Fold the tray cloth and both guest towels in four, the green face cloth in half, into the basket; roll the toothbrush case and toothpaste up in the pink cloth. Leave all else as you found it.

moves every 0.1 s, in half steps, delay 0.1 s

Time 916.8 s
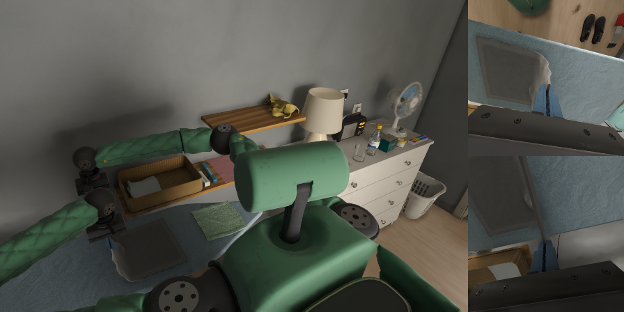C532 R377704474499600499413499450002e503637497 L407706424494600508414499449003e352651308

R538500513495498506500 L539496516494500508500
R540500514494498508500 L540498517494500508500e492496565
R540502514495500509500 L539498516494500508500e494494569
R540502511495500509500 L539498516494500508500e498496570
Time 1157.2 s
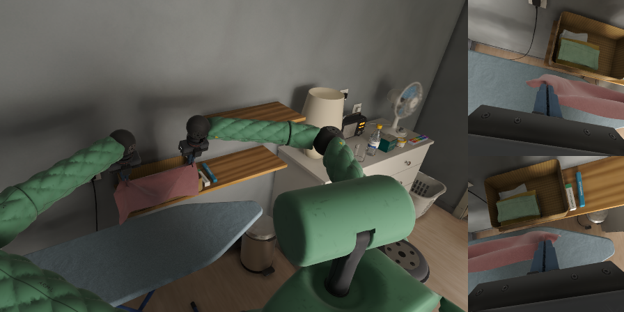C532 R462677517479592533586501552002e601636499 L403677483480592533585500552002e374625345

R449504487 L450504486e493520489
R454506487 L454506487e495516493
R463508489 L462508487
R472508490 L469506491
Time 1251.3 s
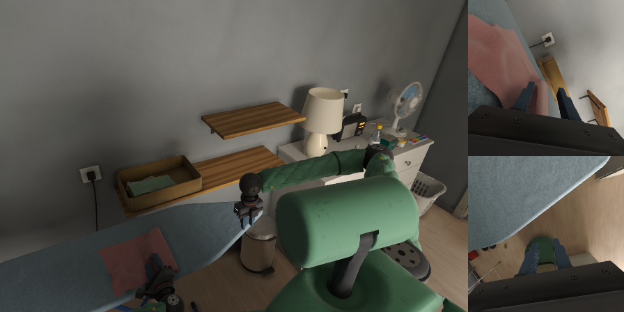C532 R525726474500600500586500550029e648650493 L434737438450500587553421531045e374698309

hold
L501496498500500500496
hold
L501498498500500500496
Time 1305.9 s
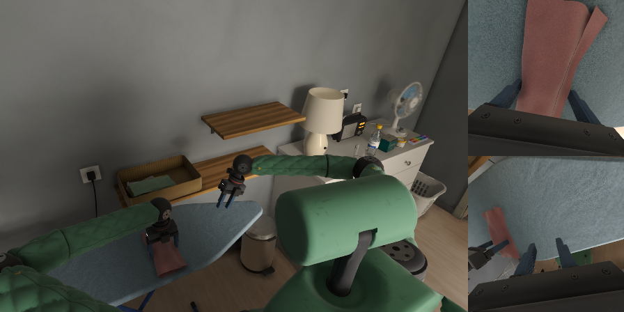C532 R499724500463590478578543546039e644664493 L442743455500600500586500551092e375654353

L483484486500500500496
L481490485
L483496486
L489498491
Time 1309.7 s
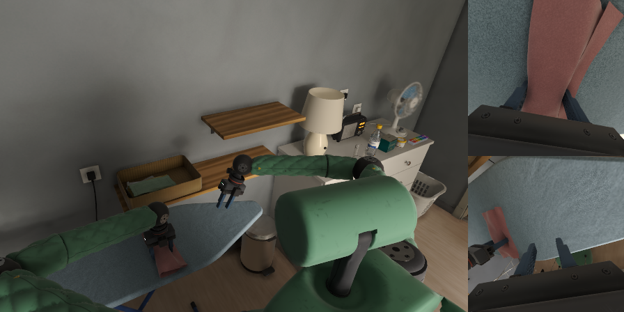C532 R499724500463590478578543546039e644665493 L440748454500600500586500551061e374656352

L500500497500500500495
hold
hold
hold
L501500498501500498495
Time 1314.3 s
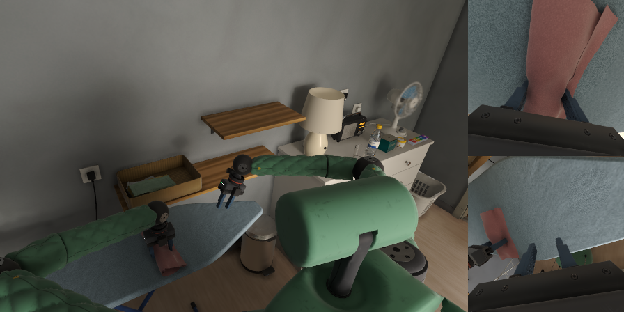C532 R499724499463590478578543546039e644665493 L440747454500600500586500551062e374656352

L500502497
L500500497
L502494497
L502488497
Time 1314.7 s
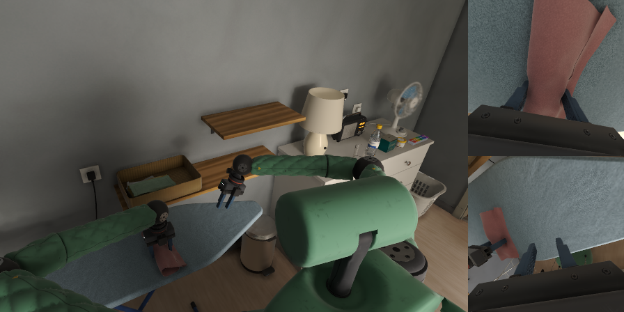C532 R499724499463590478578543546039e644665493 L440746454500600500586500551061e374655351

L500478497500500500505
L497466498500500500505
L498456499e500484503
L503452500500500500495e503478510
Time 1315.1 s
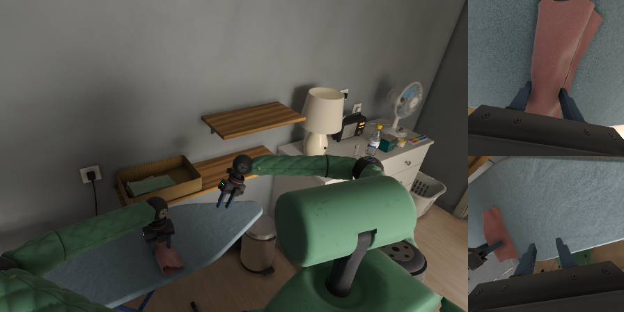C532 R499724500463590478578543546039e644665493 L440741454500600500586500551053e374654350

L508460503
L506478505500500500495
hold
L500500497500500500495
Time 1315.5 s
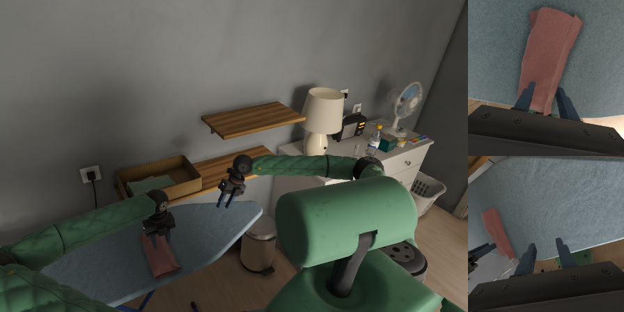C532 R499724500463590478578543546039e644665493 L441734455500600500586500551043e374649351

L500498497
L500496497500500500495
hold
L500498497500500500495
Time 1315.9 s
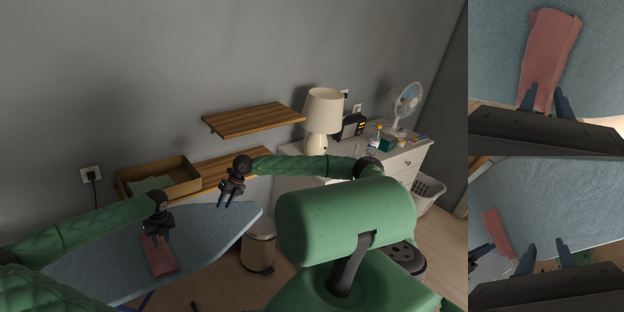C532 R499724499463590478578543546039e644665493 L441734455500600500586500551033e374649351

hold
L501498498500500500495
hold
L500498497500500500495
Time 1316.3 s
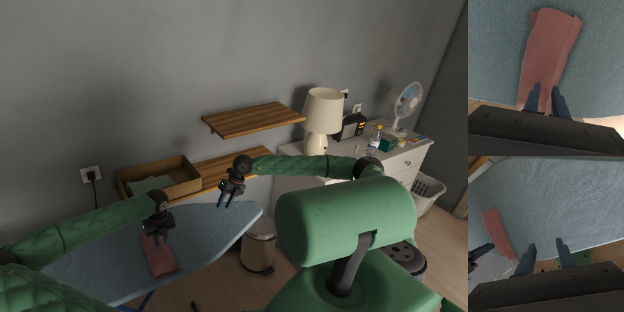C532 R499724500463590478578543546039e644665493 L441734455500600500586500550023e374649351

hold
L500496497500500500495
hold
L501498498500500500496
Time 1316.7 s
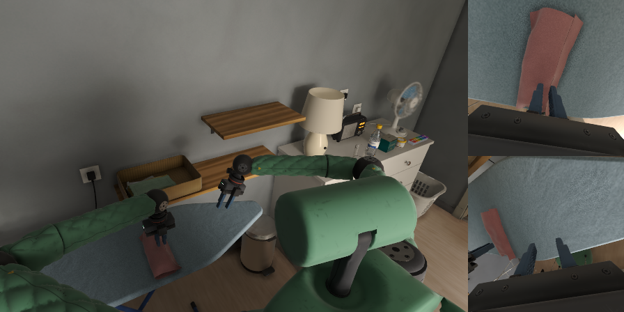C532 R499724499463590478578543546039e644665493 L441734455500600499586500550013e374649351

hold
L500498497503500500497
hold
L500496497500500500507
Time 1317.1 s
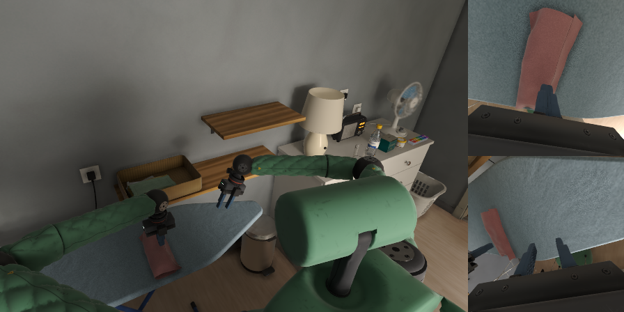C532 R499724500463590478578543546039e644665493 L441734455501600500586499550000e374650350

L501496496
L502496494503500502506
L503494490511500506500
L504488483517500511505
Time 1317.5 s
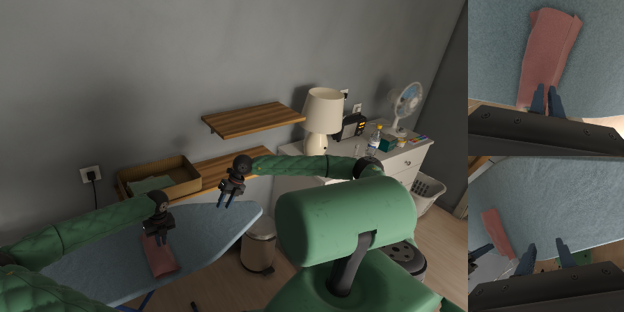C532 R499724500463590478578543546039e644665493 L441734454498600503586500550010e373649349

L507484475521500512500
L507482472524500514505
R500496497 L507484472526500516500
L507484475528500517505
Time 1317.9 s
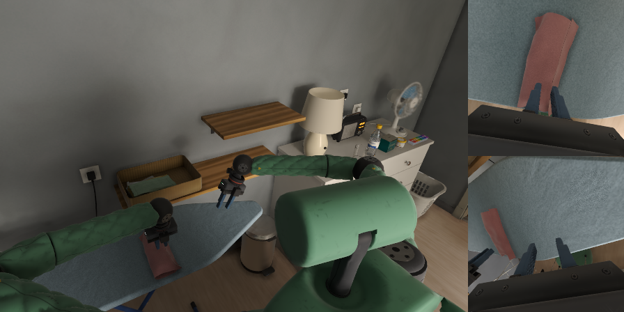C532 R499724499463590478578543546039e644665493 L442731449489598518586500550020e372648344

L507488475528500517500e493500479
L508494473526500516505
L508498473526500516500
L510500472526500516505
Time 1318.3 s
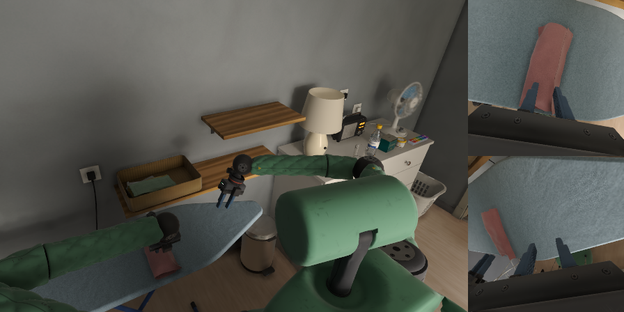C532 R499724499463590478578543546039e644664493 L444730444478590537586500551030e370648338

L510500472526500516500
L510502472528500517505
L511500473529500515500
L510500472527500514505
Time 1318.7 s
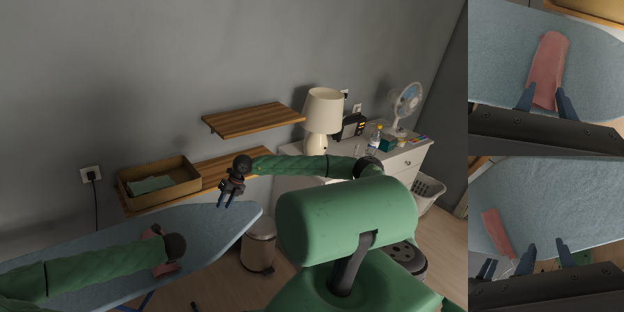C532 R499724499463590478578543546039e644665493 L446730439468577554586500551040e369653333

L510500472526500516500
L510500472528500517505
L510500472528500517500
L511500473528500517503e503534502
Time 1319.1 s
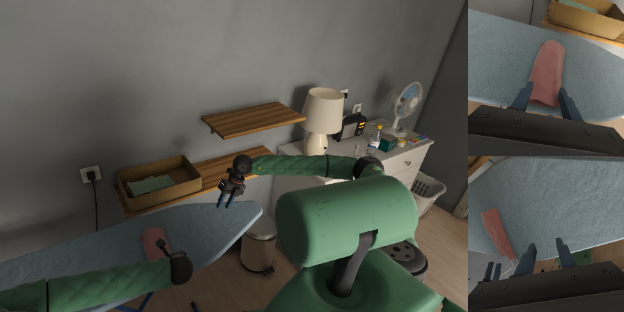C532 R499724499463590478578543546039e644665493 L448730432459558570586500550050e368663329

L510506475528500517500
L509512476528500517503
L510516477526500516500
L510520477526500516504
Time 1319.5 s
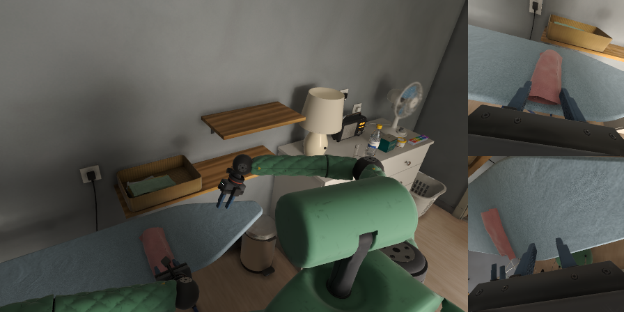C532 R499724499463590478578543546039e644665493 L450733427453538580586500550056e370672330

L509520479529500515500
L509518479529500515500
L509520479526500516500e515564491
L508518481522500515500e511568473
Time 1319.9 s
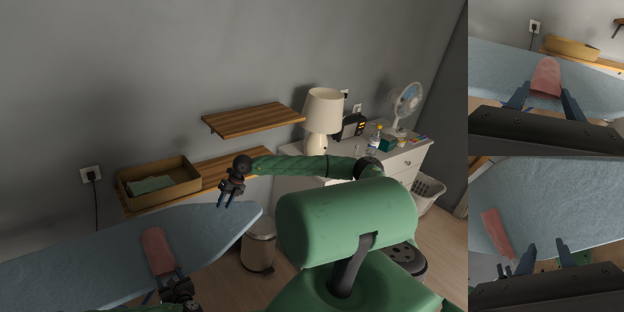C532 R499724499463590478578543546039e644665493 L452738423450516585586500550060e372684329

L505520484518500512500e511560473
L503520490514500508503e512546482
L503520492511500506500e510538485
L504520495509500505500e510536487
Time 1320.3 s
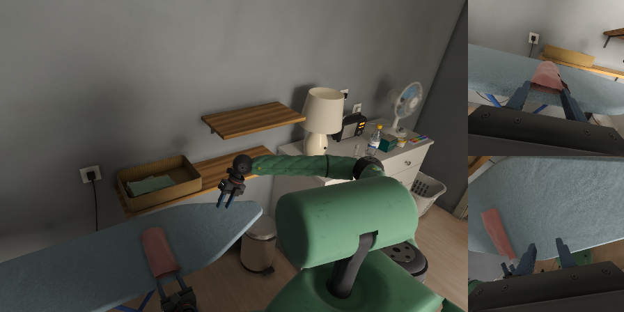C532 R499724499463590478578543546039e644665493 L453743421450503586586500550063e375695324

L502514497e506522492
L502508497503500502500
hold
hold
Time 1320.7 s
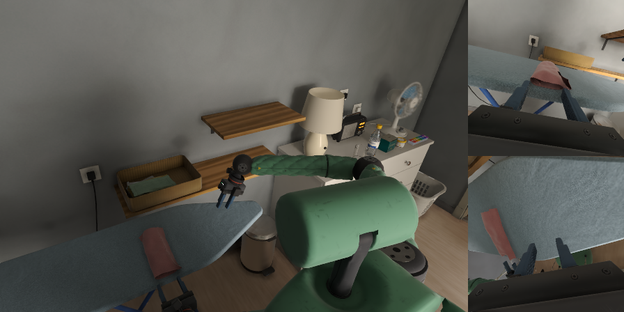C532 R499724499463590478578543546039e644665493 L453745421449500586586500551063e376699323

hold
R497496498
R491496495501500498500 L501496498501500498495
R473498492504500495500 L505494504
R457498486505500494497 L508494506502500497490
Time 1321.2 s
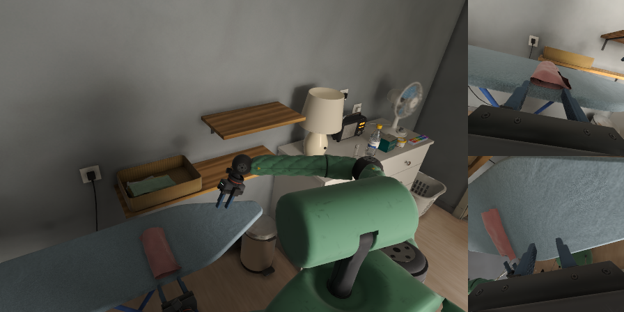C532 R498724499464591478578542546039e643665493 L453745421449500586586500551063e376699323

R446498485505500491500 L507494508501500496500
R441498484505500491500 L509492507501500496496
R441496484506500492500 L511490509504500495500
R441496484506500492496 L511490509504500495496
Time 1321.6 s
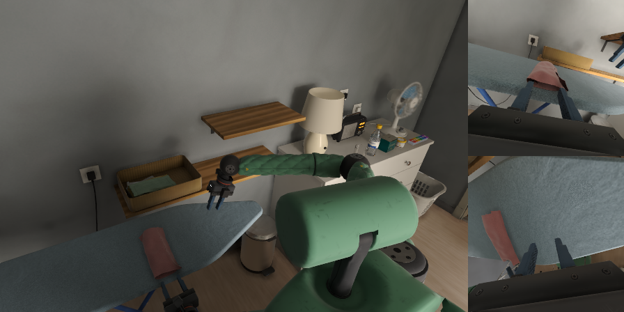C532 R487724497469593481580536547036e630664497 L455744423449500586586497551049e376700325

R441496484506500492500 L511490509
R442496482506500492500e417490508 L511490509502502497495
R441496484506502492500 L511492509504500495500
R443498485506502489500 L509492507504500495497
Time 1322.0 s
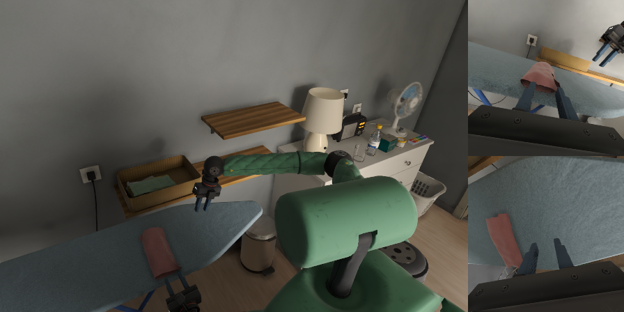C532 R474724494475596485582529549032e614662499 L457742425450500586586493550040e377701327

R447502483506500489500 L510494510501500496500
R451502481506500492497 L508494512501500496497
R455502482506500492497 L510494510502500497500
R455502482506500492500 L510494510502500497497e503498518
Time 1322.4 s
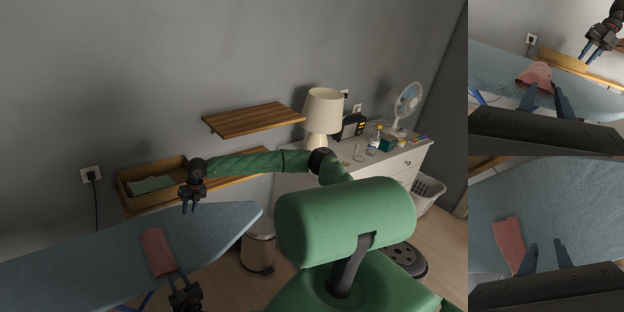C532 R462725490482598489585521549029e598659499 L458742427449501586586489550034e378702330

R455504482505500491500 L508496512502500497500
R454506481506500489500 L507496513504500495497
R454506481507500491500 L508496512504500495500
R455504482506500492500 L510496510502500497500
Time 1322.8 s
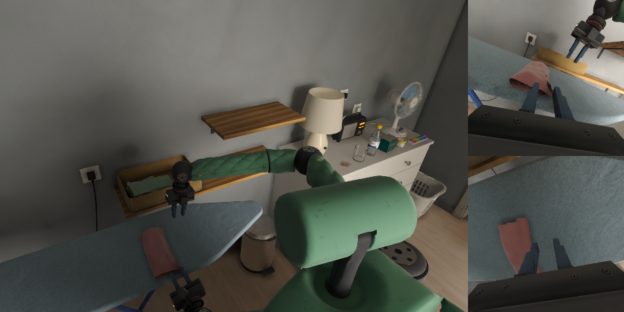C532 R451726487490599493586512550029e583658497 L459741430449500586585486550028e379703332

R458502485506500492500 L510496510502500497500
R464504487506500492500 L507496511
R472504488505500494500 L502496507
R477506490502500494500 L501496506500502500497
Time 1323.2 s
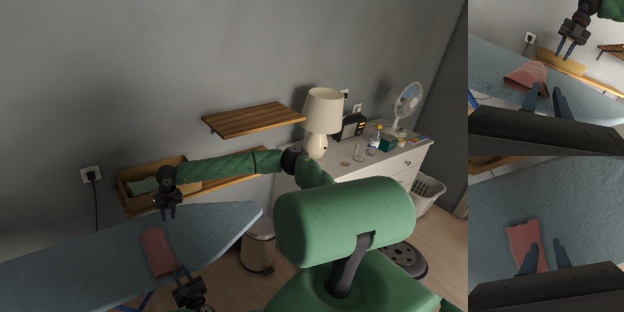C532 R442728483496600498586505550029e569657495 L460741432449500586585482550028e380704335

R482506493502500497500 L499496504
R483506492502500497500 L499496504500500500500
R489502494
R495498496
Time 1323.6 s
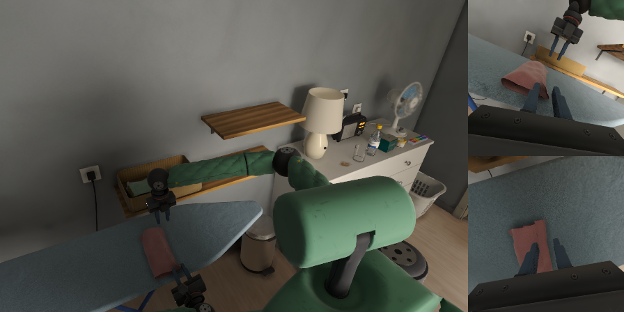C532 R437730482500600500586500550029e562657492 L460741434450500586585482549025e380703334

L503498500
hold
hold
hold
hold
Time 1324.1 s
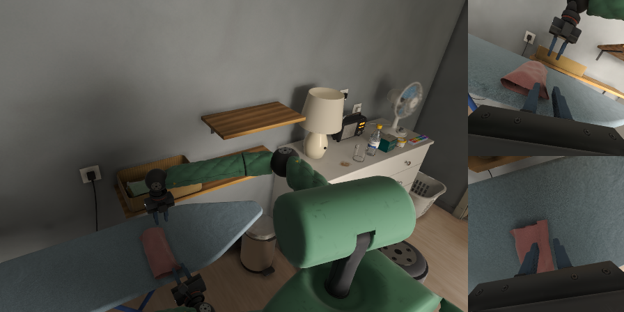C532 R436730481500600500586500550029e561657492 L460741434450500586585482550025e380703335

L503498500
R506496499 L504498501
hold
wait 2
L499498507
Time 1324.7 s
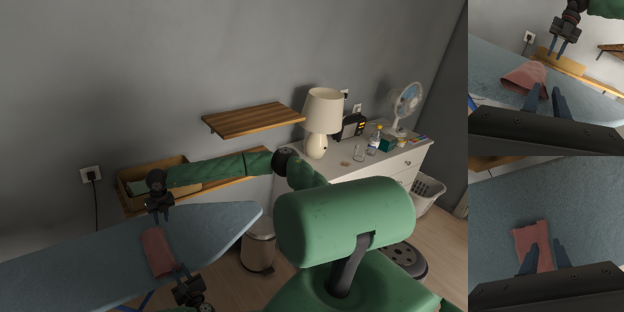C532 R436730481500600500586500550029e561657492 L460741434450500586585482550025e380704335

L496500515
L493502518
L495502516500500500497
L500502513e500494513
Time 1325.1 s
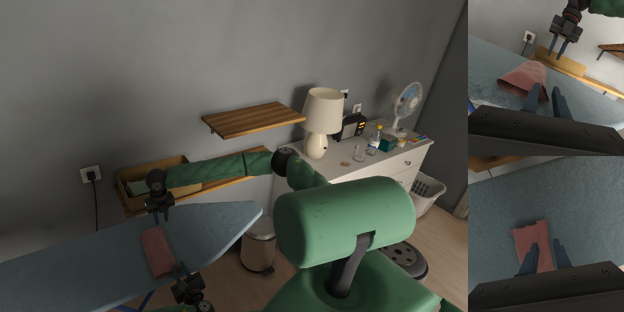C532 R436730481500600500586500550029e561657492 L458741437450500586585482550025e380703335

Re488500496 L504502511499500502496
L506502512496500505500
R503496500 L507500513494500511497
L507502513493500512500
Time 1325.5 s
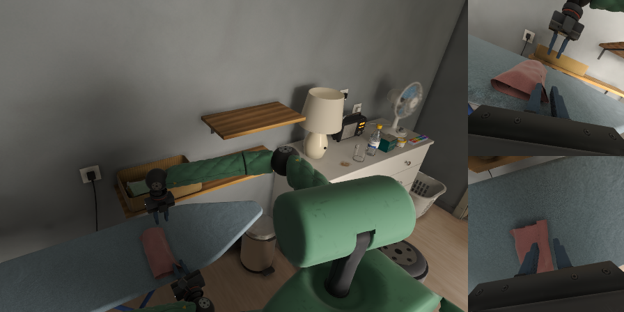C532 R436730481500600500586500550029e561656492 L458743440449500586585485550015e381702339

L506502512493500512500
L504500511494500511500
L504498508495500509500
hold
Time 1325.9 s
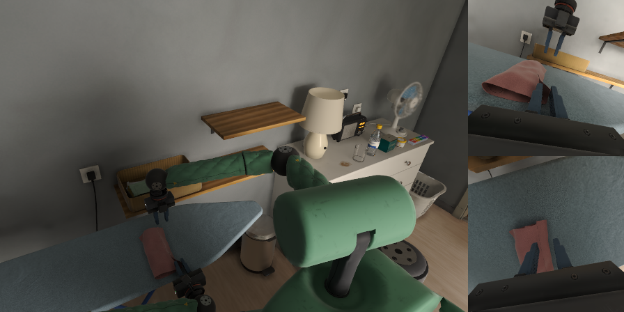C532 R436730482500600500586500550029e561656492 L459743443449500586586495551015e382702342

L503498500499500502497
L503498500500500500497
L503498500500500500485
hold
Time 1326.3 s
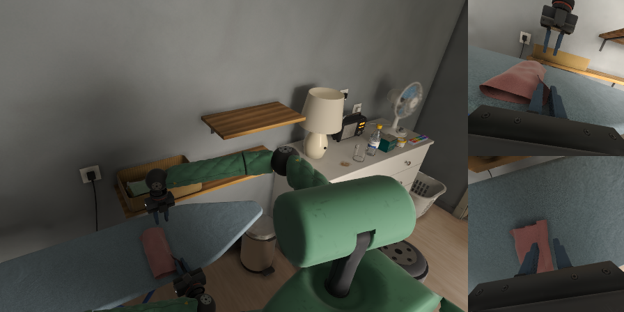C532 R436730481500600500586500550029e561656492 L459743443449500586586496551012e382702342

hold
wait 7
R504498495
R509498489
R517498475
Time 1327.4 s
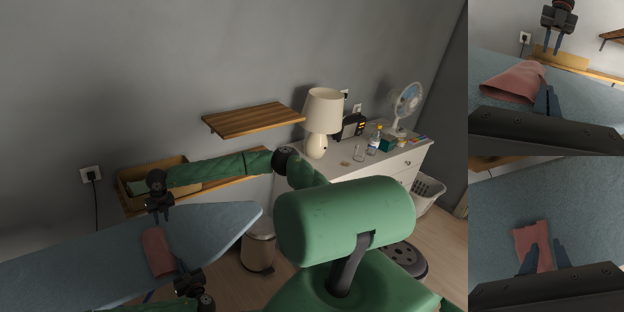C532 R436730481500600500586500550029e562656492 L459744443449500586586496551002e382702342

R525500459
R531502448
R534502445
R532502444
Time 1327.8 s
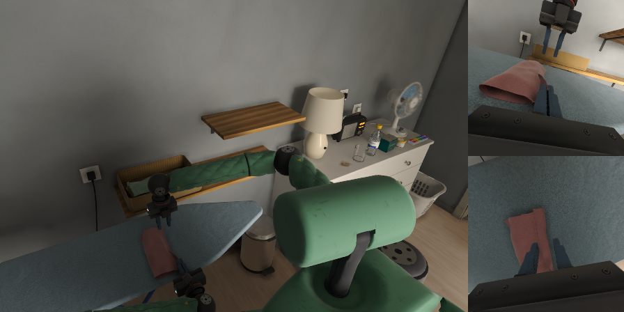C532 R441731472500600500586500550029e565656493 L459743443449500586586496551002e382702342

R533502442500500500497
R535502443
R534502445
R530504450
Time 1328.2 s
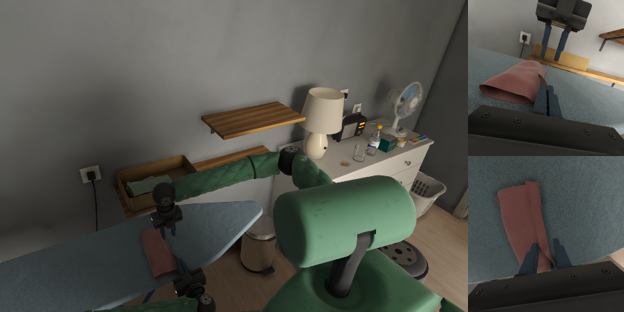C532 R448732460500600500586500550026e569657494 L459744443449500586586496551002e382702342

R528508456
R523512465
R518514471
R515516478
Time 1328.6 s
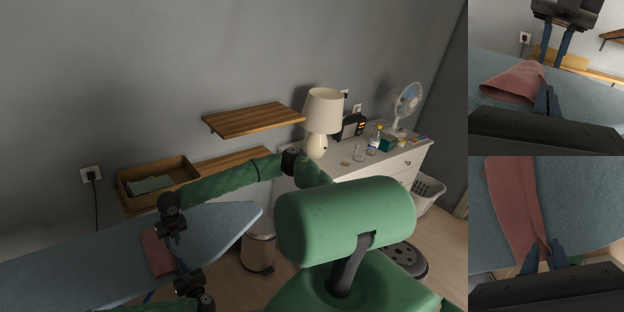C532 R453734452500600500586500550026e570658495 L459743443449500586586496551002e382702342

R511518486
R507520491
R505520497e488512496
R503520500
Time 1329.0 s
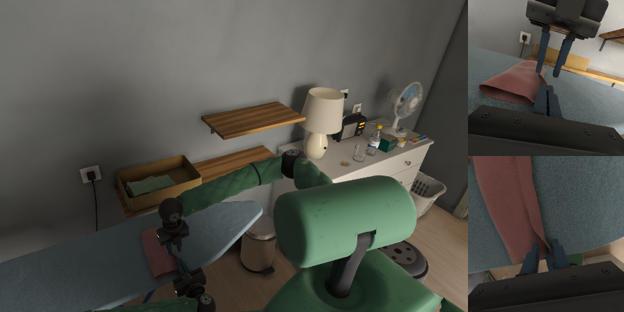C532 R454739449500600500586500550026e570661494 L459744443449500586586496551002e382702342

R502516501500500500496
R500514503
R501510506500500500491
R498508509
